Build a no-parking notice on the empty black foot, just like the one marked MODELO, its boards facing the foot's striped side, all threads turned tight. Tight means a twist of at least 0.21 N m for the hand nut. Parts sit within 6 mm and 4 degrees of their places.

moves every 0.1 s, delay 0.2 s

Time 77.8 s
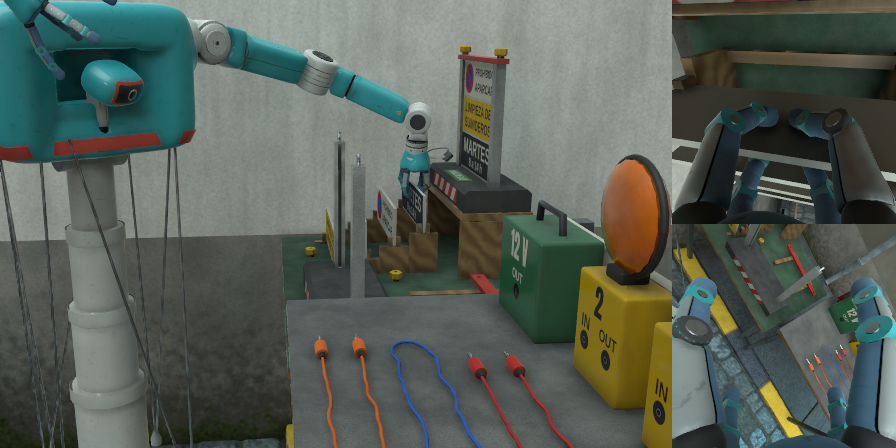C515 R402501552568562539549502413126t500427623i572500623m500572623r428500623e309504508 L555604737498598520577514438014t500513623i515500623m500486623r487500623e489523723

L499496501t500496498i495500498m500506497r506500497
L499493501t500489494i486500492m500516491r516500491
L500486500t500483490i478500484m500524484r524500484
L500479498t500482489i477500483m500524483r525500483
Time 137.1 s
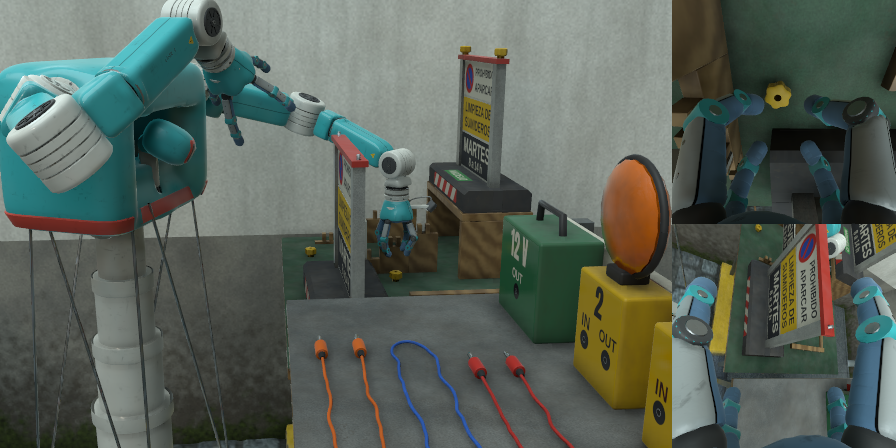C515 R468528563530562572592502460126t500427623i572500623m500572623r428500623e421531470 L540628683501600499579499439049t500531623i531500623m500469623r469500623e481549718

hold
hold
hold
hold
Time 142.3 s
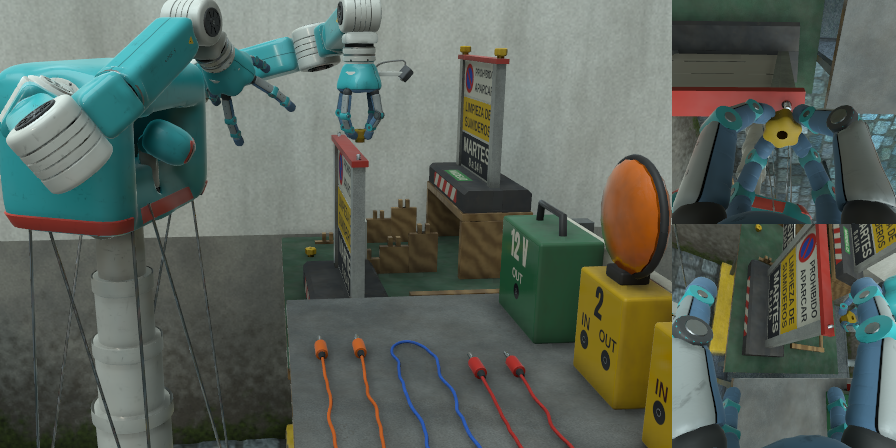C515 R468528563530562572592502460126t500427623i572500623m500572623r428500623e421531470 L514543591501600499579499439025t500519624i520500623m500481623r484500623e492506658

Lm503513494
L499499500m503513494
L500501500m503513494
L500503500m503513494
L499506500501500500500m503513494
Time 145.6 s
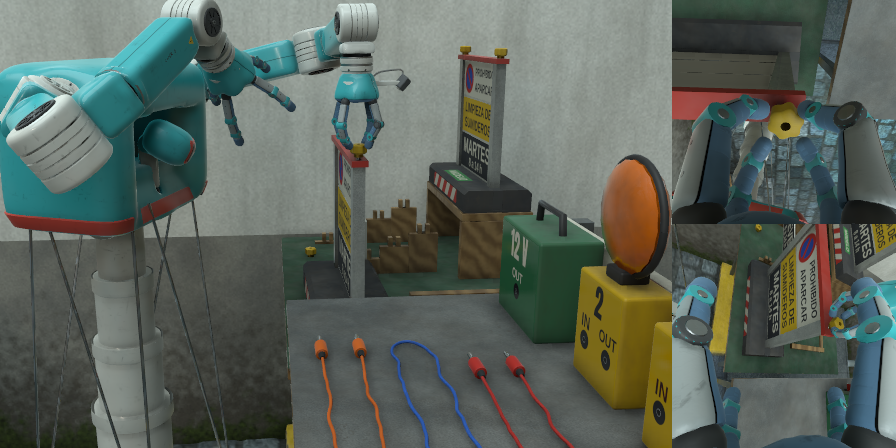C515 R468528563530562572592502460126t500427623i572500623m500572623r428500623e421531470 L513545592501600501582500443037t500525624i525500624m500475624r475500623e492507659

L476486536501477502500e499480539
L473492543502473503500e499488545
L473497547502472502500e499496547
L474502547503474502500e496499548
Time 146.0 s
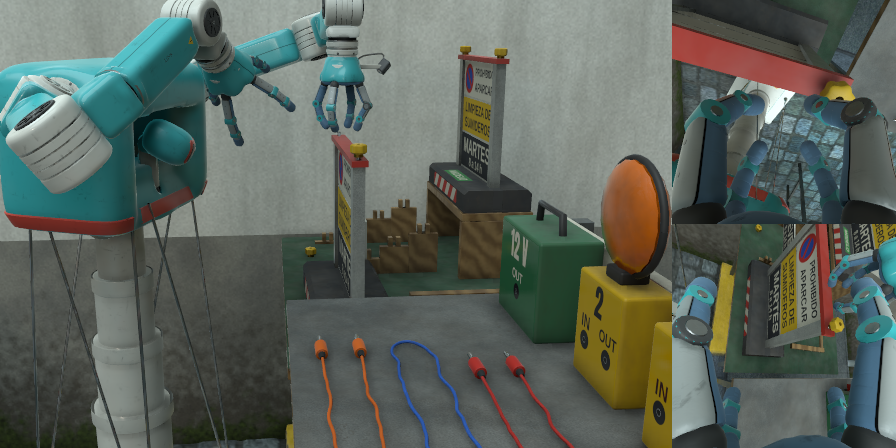C515 R468528563530562573592502460126t500427623i572500623m500572623r428500623e421531470 L503539606498600502596503472049t500531624i531500624m500469624r469500623e492499675

L476507549503475502500e493499548
L477510549502476502500
L479513549502477502500
L482516549503478501500
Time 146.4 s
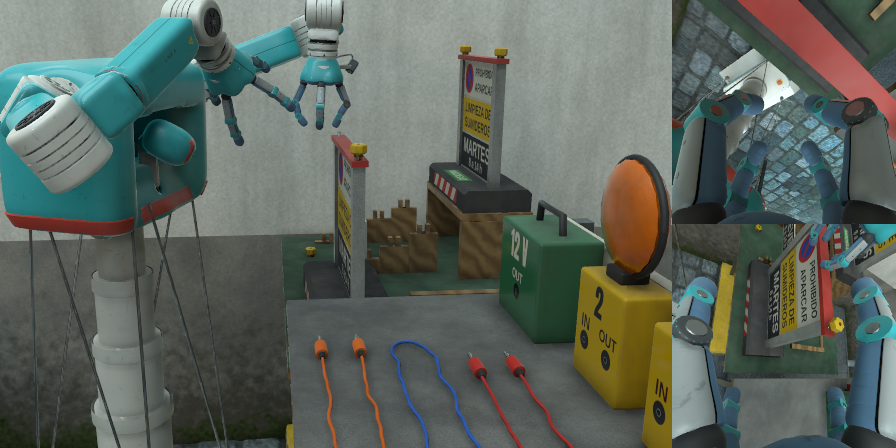C515 R468528563530562573592502460126t500427623i572500623m500572623r428500623e421531470 L493543627494600504599505510049t500531624i531500624m500469624r469500623e489499696

L484518549503479501500
L485520548502481500500
L486523548502482500500
L488524547502483500500
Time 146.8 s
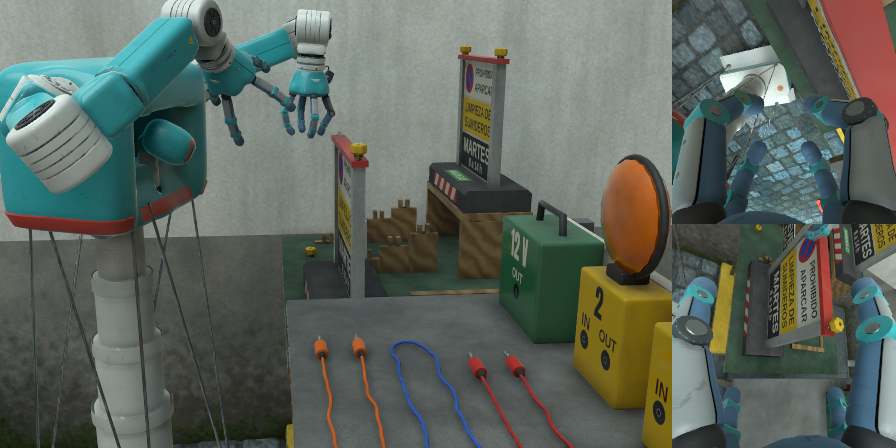C515 R468528563530562573592502460126t500427623i572500623m500572623r428500623e421531470 L486551648492600505591505540049t500531624i531500624m500469624r469500623e480501717

L490526545501485500500
L491528545501486499500
L493529545501487499500
L494530544501488499500
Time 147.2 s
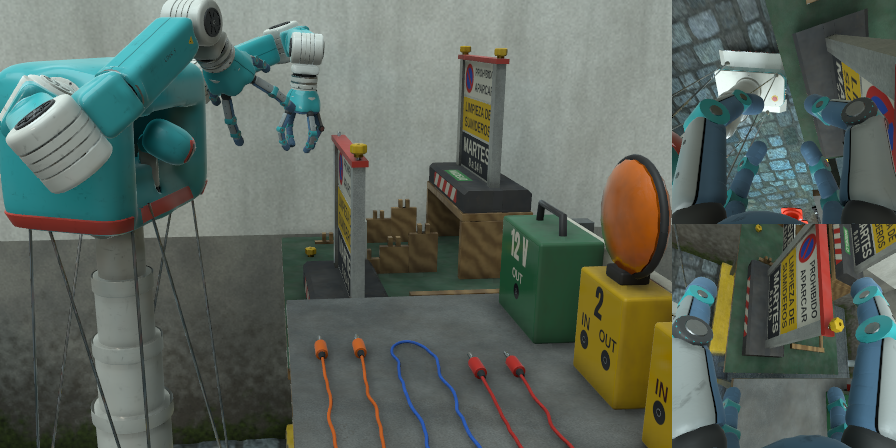C515 R468528563530562573592502460126t500427623i572500623m500572623r428500623e421531470 L481563668491600505579504561049t500531624i531500624m500469624r469500623e465505735

L495532544501489499500
L497532543501490499500
L498533542500492498500
L499535541500493498500
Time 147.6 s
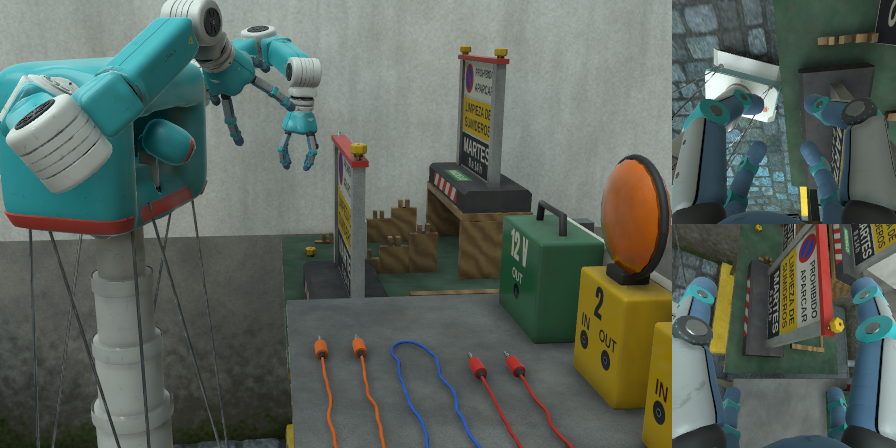C515 R468528563530562572592502460126t500427623i572500623m500572623r428500623e421531470 L479577687492600504568502574049t500531624i531500624m500469624r469500623e448507746

L499536540500495498500
L500537539499496498500
L502537538
L503538538499500498500
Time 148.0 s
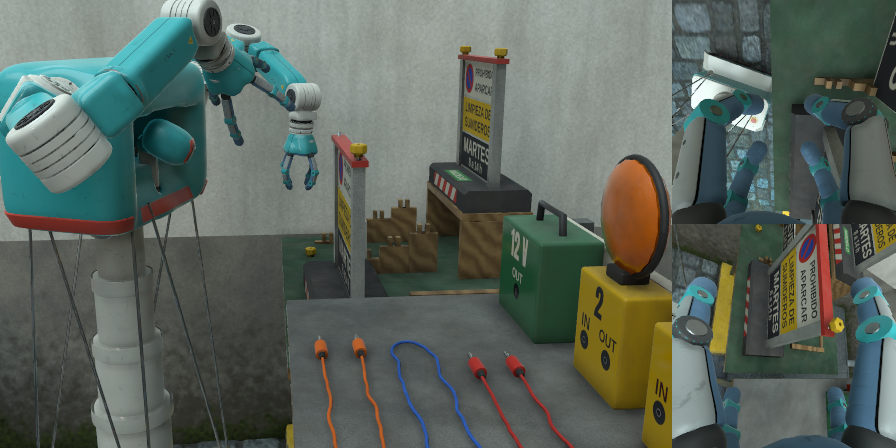C515 R468528563530562572592502460126t500427623i572500623m500572623r428500623e421531470 L479593705494600502561502579049t500531624i531500624m500469624r469500623e438506749

L504538537499502498500
L504539537499503498500
L505540534499503498500
L506540533499503498500
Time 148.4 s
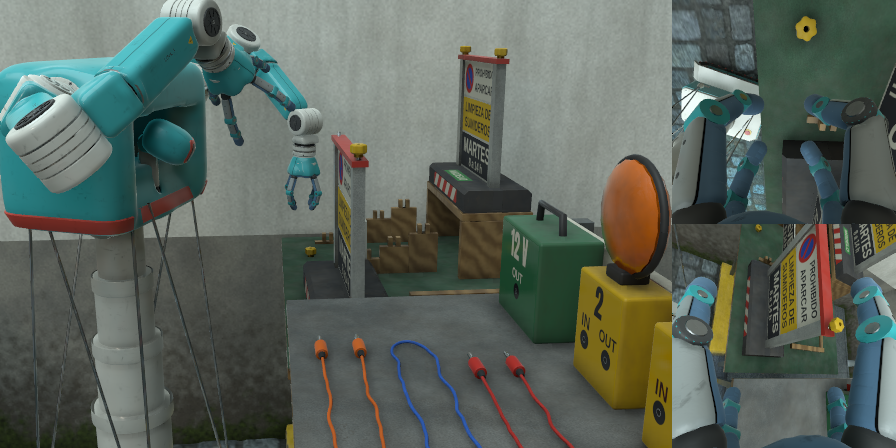C515 R468528563530562572592502460126t500427623i572500623m500572623r428500623e421531470 L481611721496600501563502578049t500531624i531500624m500469624r469500623e438509750

L506536529
L505531524500502498500
L504521516
L503512510
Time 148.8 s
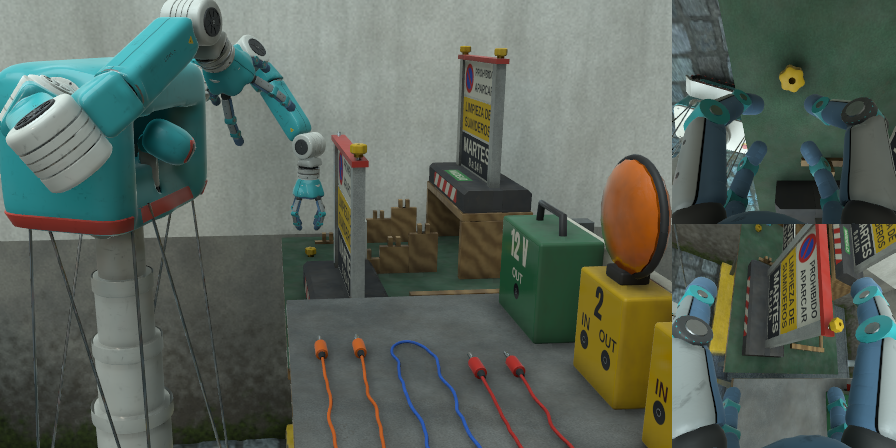C515 R468528563530562572592502460126t500427623i572500623m500572623r428500623e421531470 L484625732498600500565501576049t500531624i531500624m500469624r469500623e442514750

L501505504
L500501501
hold
hold
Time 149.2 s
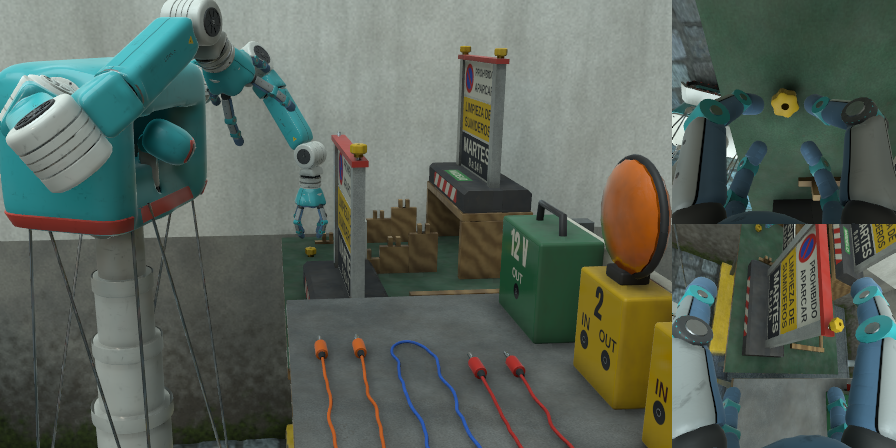C515 R468528563530562572592502460126t500427623i572500623m500572623r428500623e421531470 L485631736499600500566500575049t500531624i531500624m500469624r469500623e445519750

L499501499
L499505499499500499500
L499510499e507506498
L499514499t500496499i496500499m500504499r504500500e510509497
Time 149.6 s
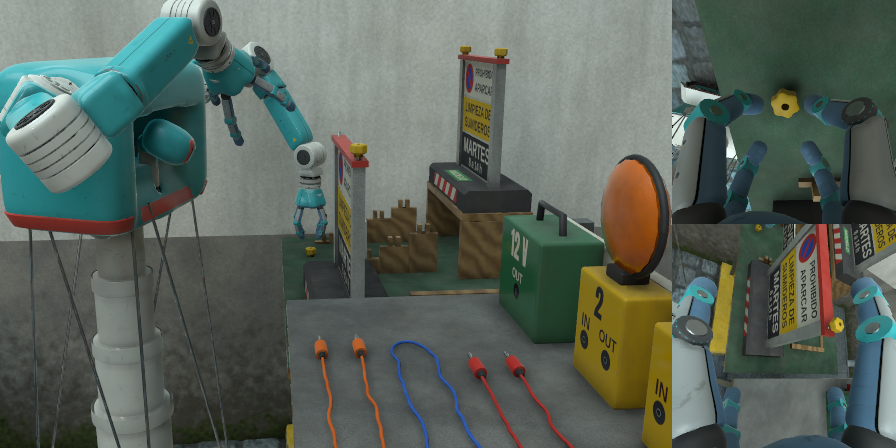C515 R468528563530562572592502460126t500427623i572500623m500572623r428500623e421531470 L485632736500600500566500575049t500531624i531500624m500469624r469500623e445519750

L501517498500500499500t500495498i494500498m500506498r505500499
L499518499t500497500i497500500m500504500r503500500
L499515500500500499500t500497499i496500499m500504499r504500499
L500511500t500494498i491500497m500509497r509500497
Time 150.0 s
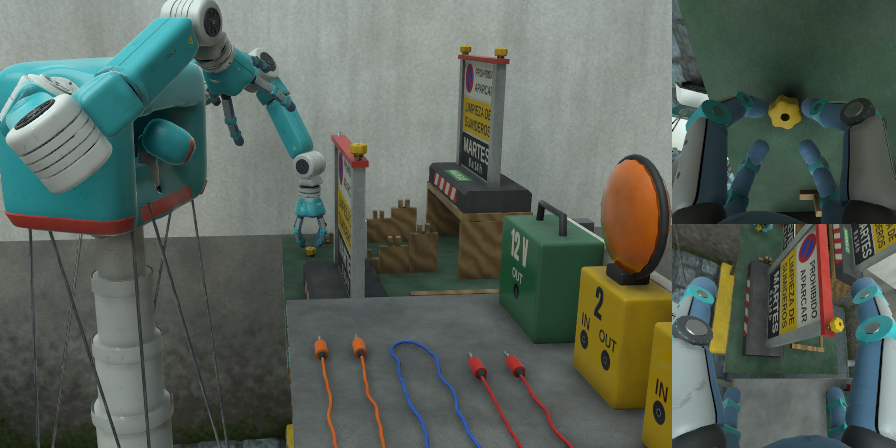C515 R468528563530562572592502460126t500427623i572500623m500572623r428500623e421531470 L485639735501600499566500575041t500527622i527500622m500473622r473500623e449524749

L500507500t500496500i496500500m500504500r504500500
L500503500t500498501i498500501r502500501
Lt500499502i499500502m500501502r501500502
L499499500t500497501i497500501m500503501r503500501
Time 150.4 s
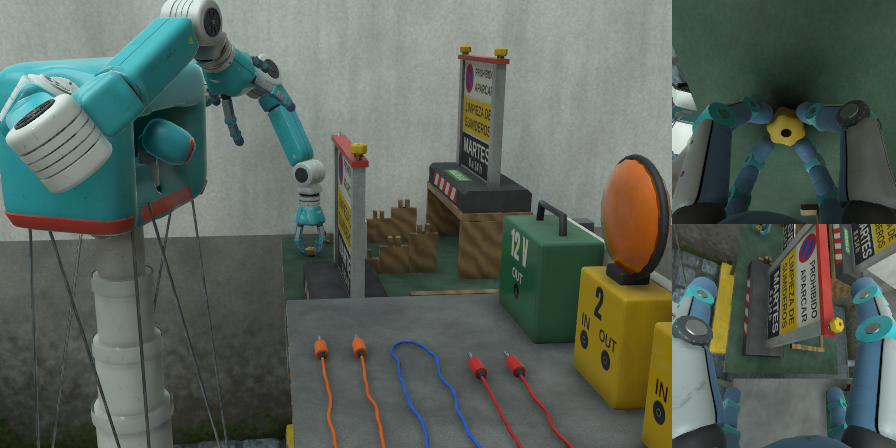C515 R468528563530562572592502460126t500427623i572500623m500572623r428500623e421531470 L485643735501600499566500575032t500523622i522500622m500478622r477500622e451527748

L499499500t500496500i496500500m500504500r504500500
Lt500495500i495500500m500505500r505500500
Rt500504500i496500500m500496500r504500500 Lt500499500i499500500m500505500r501500500
R501499501498497497500t500512500i488500500m500488500r512500500 L500496500
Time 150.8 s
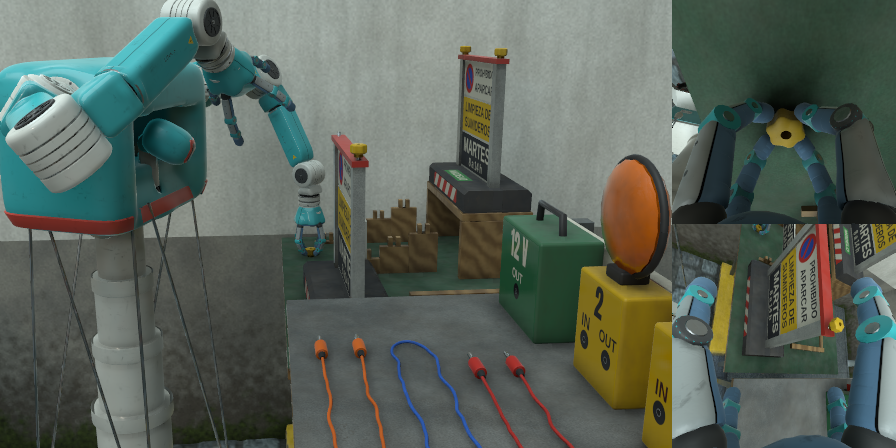C515 R468528563530562572592502460126t500427623i572500623m500572623r428500623e421531470 L485643735501600499566500575026t500520624i520500624m500481623r479500623e451527748

R502499502495493493500 L500492500i500500499m500505500r500500499
R505500504491487487500t500510499i490500499m500490499r510500499 L500483500t500494498i493500498m500504498r507500498
R509501506486481482500t500507499i490500499m500490499r510500499 L500474498t500490496i487500495m500509495r513500495
R513502509482475478500t500505500i489500500m500489500r511500500 L501462497500498500500t500486494i482500492m500515492r518500492
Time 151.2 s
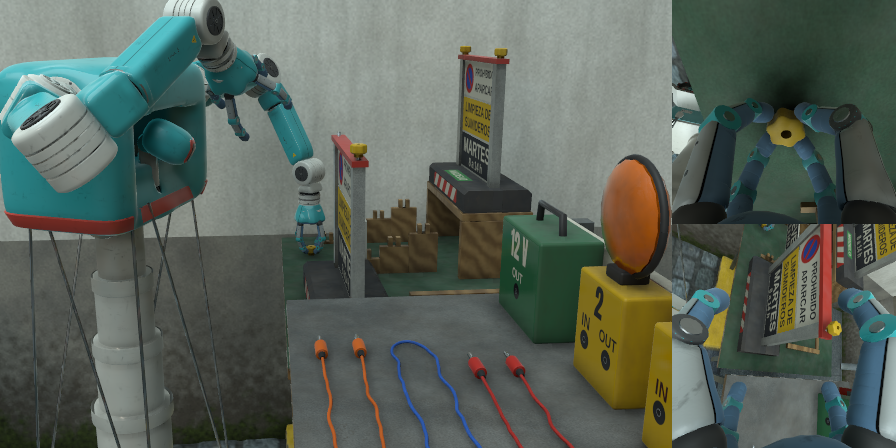C515 R469529564529564571595490470107t500440623i560500623m500560623r440500623e424531472 L485640735501600499566500575024t500521624i520500623m500484624r479500623e449524749

R516503511480471475500t500505500i488500500m500488500r512500500 L502454495500496500500m500515492
R518503512479468474500t500506500i487500500m500487500r513500500 L503448491499493500500m500514493
R519503513479467475500t500507500i488500500m500488500r512500500 L504446487499491500500m500513493
R520503513480466476500t500508500i488500500m500488500r512500500 L505446484500489500500i484501492r516501492
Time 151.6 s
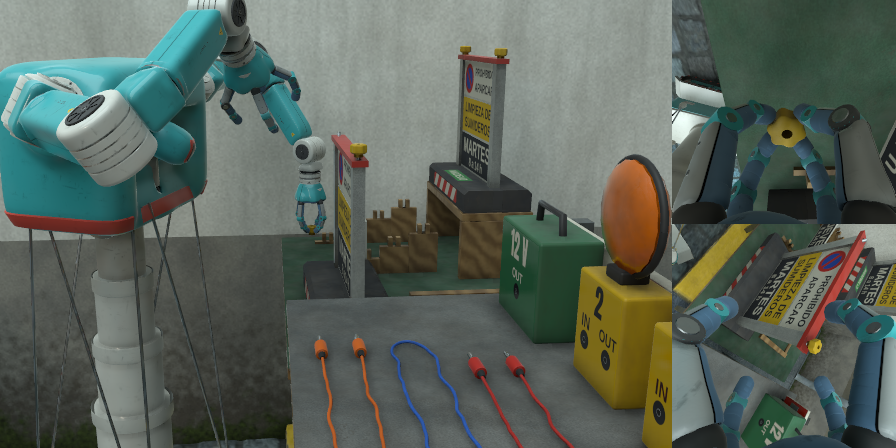C515 R476531568525574563587455518086t500447623i547500623m500547623r453500623e436530480 L486621733502600499561500579021t500520624i518500623m500485622r481500623e441513750

R521504514480464477500t500509500i488500500m500488500r512500500 L506446482500487500500
R521504513481464479500t500509500i489500500m500489500r511500500 L507447479499486500500
R521504513481463480500t500512500i495500500m500495500r505500500 L508449477499485500500
R521504514482462481500t500512500i496500500m500496500r504500500 L508450474500485501500
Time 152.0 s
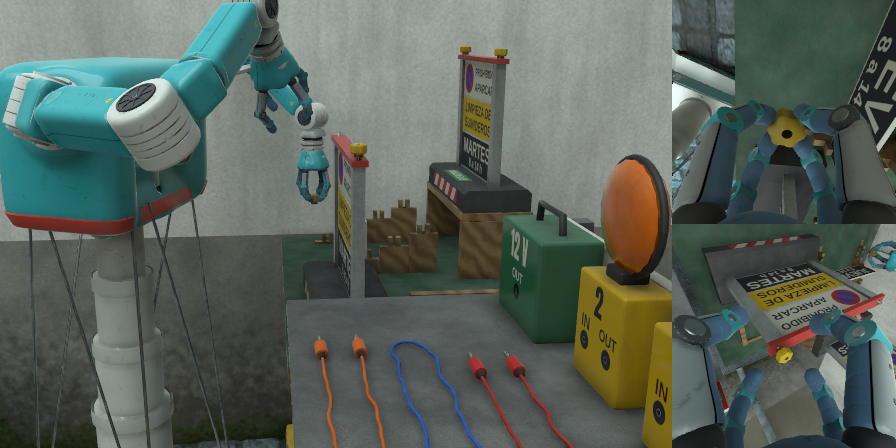C515 R485533573520583552546445570062t500457623i533500623m500533623r467500623e448526491 L489598725502600499546500589021t500520624i518500623m500485622r481500623e433504750

R521504514482460483500t500506500 L509451472500484501500i484501492r516501492
R521504513482460484500t500506498i486500496m500486496r514500496 L510453470499484500500i484502492r516502492
R521503512483459485500t500503500i499500500m500499500r501500500 L510454468499485500500t500486493i484502492r516502492
R520503512484458487500t500506499i492500498m500493498r507500498 L511455466500486500500i484502492r516502492
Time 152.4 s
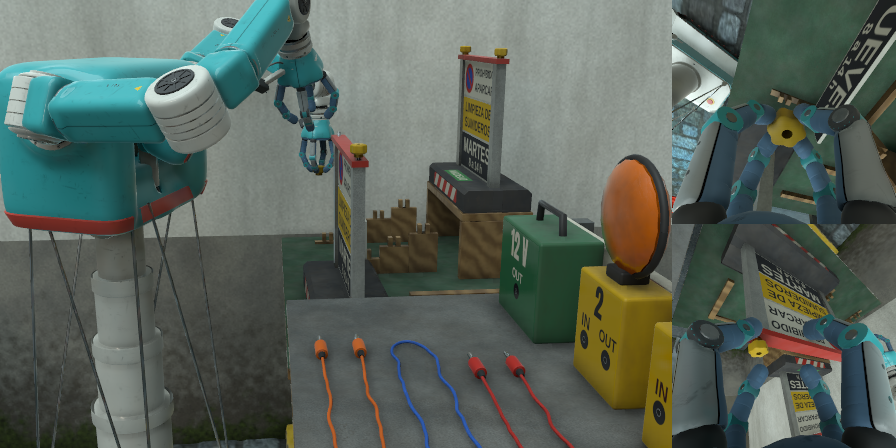C515 R494535579515591539484463592046t500468623i527500623m500527623r473500623e456522504 L492578713502600499524501597021t500520624i518500623m500485622r481500623e432502749

R519503512485458489500t500513496i485500494m500485494r515500494 L511457464500486500500i484502492r516502492
R519503512485457490500t500500501i504500501m500504501r496500501 L512459462499488500500i484502492r516502492
R518503511485457491500 L512461461499490500500i484502492r516502492e536502487
R517503510486456493500i512500504 L512464459500493500500i484502492r516502492e540499482
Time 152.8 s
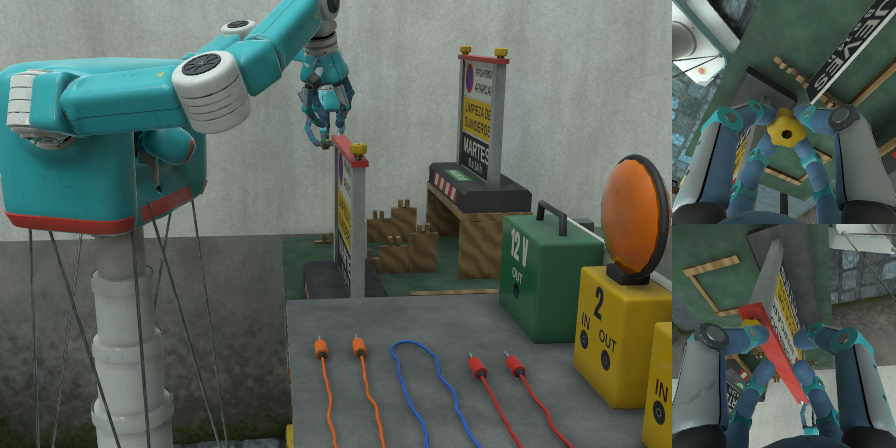C515 R502537583511596527433486573026t500477620i517500619m500517619r483500619e460519514 L497561700502600499506501600021t500520623i518500623m500485622r481500623e439503748

R516503509487456495500 L512468457501496500500i484502492r516502492e542498478
R515504509488455497500e502481529 L511475459500498501500i484503492r516503492e538498477
R513504508488455498500e501480530 L509482465i484503492r516503492
R510502506490460499500e500488527 L506489476i484503492r516503492
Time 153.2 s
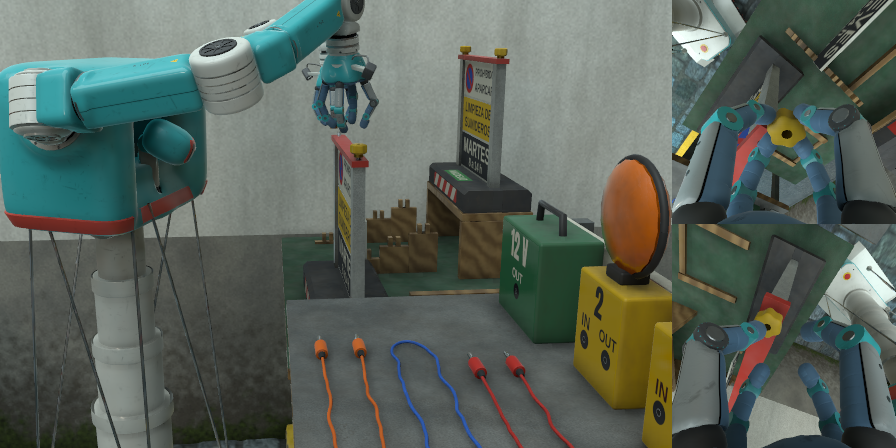C515 R510540588504599511400503509043t500471623i528500623m500528623r472500623e463511531 L503546679501600499497501600021t500520623i518500623m500485622r481500623e460503738

R506502505492466500500 L503495485i484503492r516503492
R504501503494475500500 L501498492i484503492r516503492
R502500502496484500500 L500499498500500499500i484503492r516503492
R500499500498492500500 L499499500i484503492r516503492
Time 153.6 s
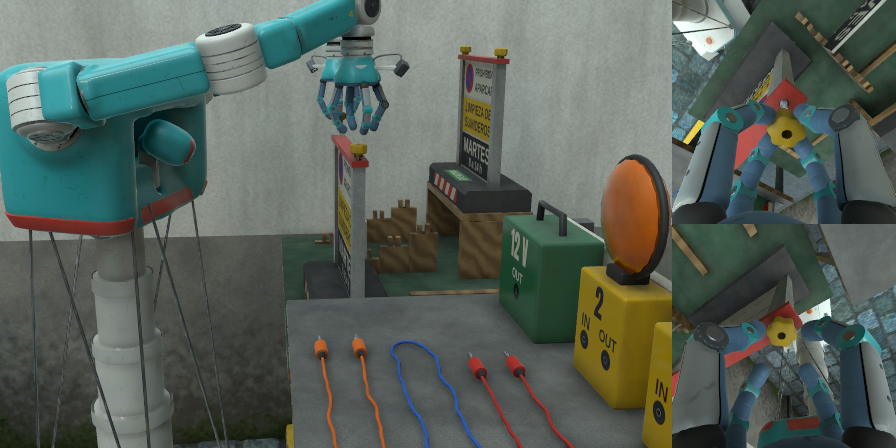C515 R513542590501600501407501462044t500471623i528500623m500528623r472500623e463508539 L505543672501600499496501600021t500520623i518500623m500485622r481500623e466503733

Li484503492r516503492
Li484503492m500512494r516503493
Li484503492r516503493
Li484503492r516504493
Li484504492r516504492
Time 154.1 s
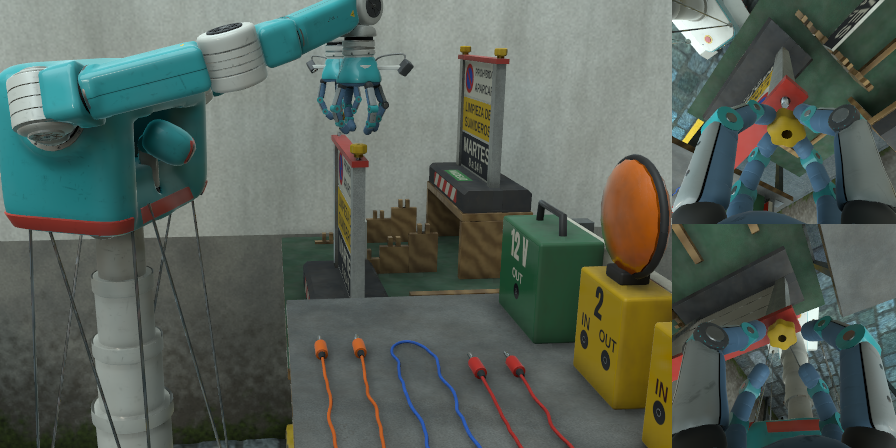C515 R514542590500600499412500453044t500471623i528500623m500528623r472500623e463508542 L505543672502600499496501600021t500520623i518500623m500485622r481500623e467503733

R498498501 Li484504492r516504492
Li484504492r516504492
Li484504492r516504492
Li484504492r516504492
R499498500 Li484504492r516504492
Li484504492m500511494r516504492
R499499500t500503499i496500499m500497499r503500499 L499499500500499500500i484504492r516504492
R498502501500498500500t500507498i491500497m500492498r508500498 L499501500501497500500t500486493i484504492r516504492
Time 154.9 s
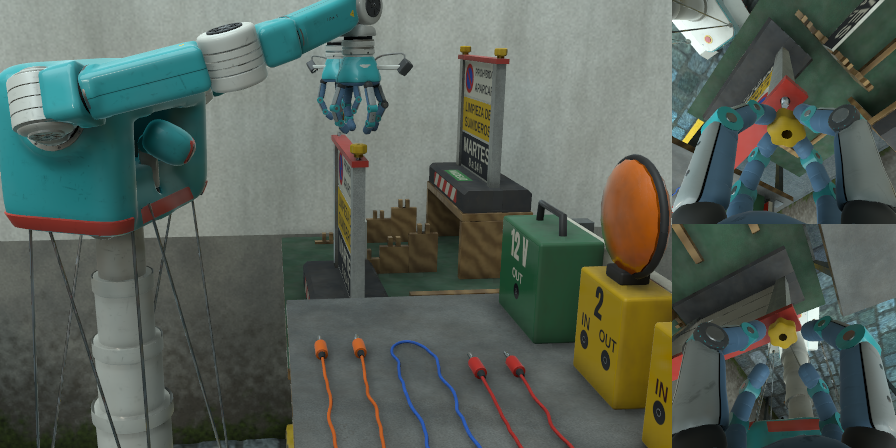C515 R514542590500600499412500453044t500471623i528500623m500528623r472500623e463507542 L505543672502600499496501600021t500520623i518500623m500485622r481500623e467503733

R498506501500496500500t500503499i497500499m500498499r502500499 L499505500501494501500i484504492r516504492
R498510500500494501500t500505499i493500498m500493498r507500498 L499508500502492501500i484504492r515504492
R498512500501494501500t500498501i504500501m500503501r497500501 L499508500502491500500i484504492r516504493
R498513501501494501500i504500502 L498508500501493500500i484504492m500511495r515504493
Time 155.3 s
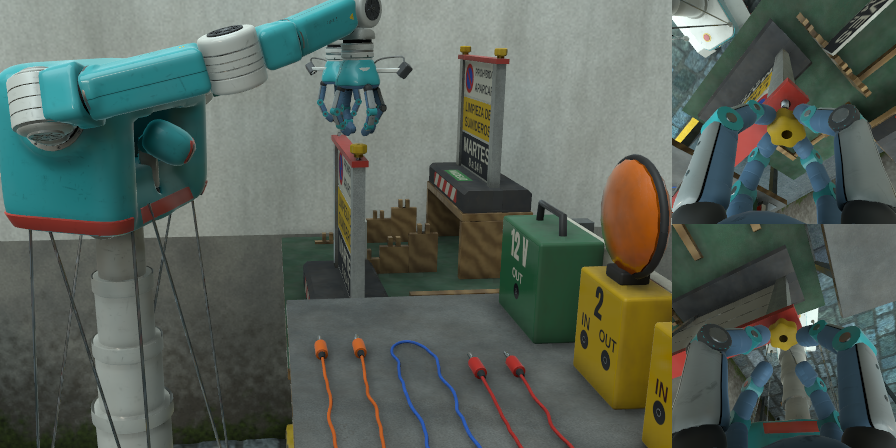C515 R513544590500600499414499448034t500476622i522500622m500523621r477500621e464509541 L505546672501600501488499599021t500520623i518500623m500485622r481500623e468504732

R498512501500495501500i505500502 L498507500501496500500i484504492r515504493
R499510501 L498504500501498500500i484504492r516504493
R499506501500499500500t500504500i495500500m500497501r503500501 L499502500i484504492r516504493
R499503500 L499501500i484504492r516504493
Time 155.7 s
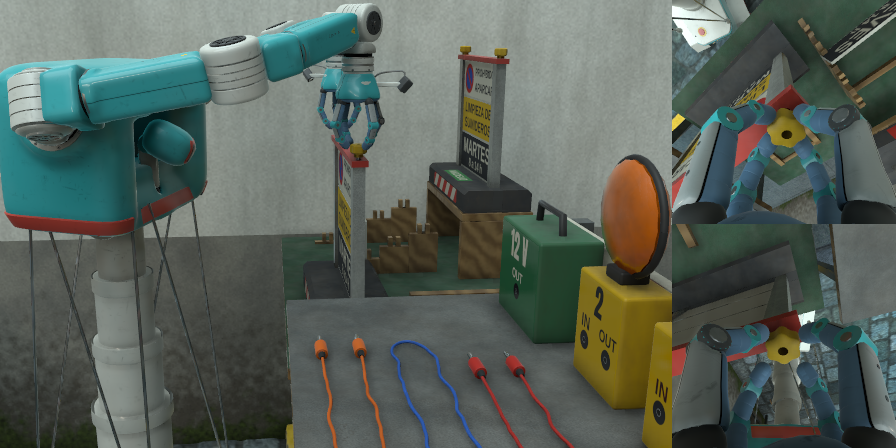C515 R513550590498600500418499443039t500474623i526500623m500526623r474500623e464513540 L504549672500600503481497598022t500520623i518500623m500485622r481500623e468504732

R499501500t500505500m500496500r504500500 L499500500i484505492r516505492
Rt500504500i495500500m500495500r505500500 Li484505492r516505492
R499499500t500501500i497500499m500497499r503500499 Li484505492r516505492
Rt500505498i491500497m500491497r509500497 Li484505492r516505493
